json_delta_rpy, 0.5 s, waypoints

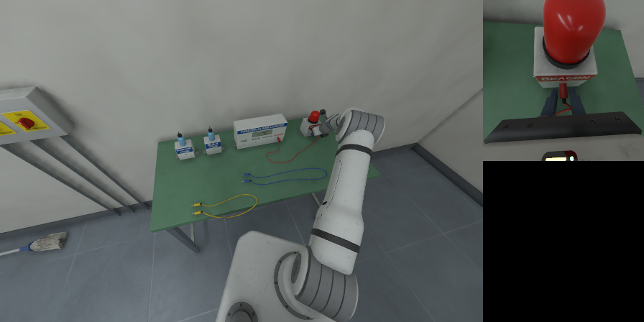R 864 -64 44, 55 15 -82, 50 -85 18, 24. Base. Head 16 52. Camera -4 171 735, 60 17 -78, 28 -96 0

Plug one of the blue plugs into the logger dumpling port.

{"arm": {"position": {"x": -16.3, "y": -1.3, "z": 17.8}, "rotation": {"roll": 0.0, "pitch": 0.2, "yaw": 1.0}, "grip": 0.24}, "head": {"pan": -0.2, "tilt": 0.0}}
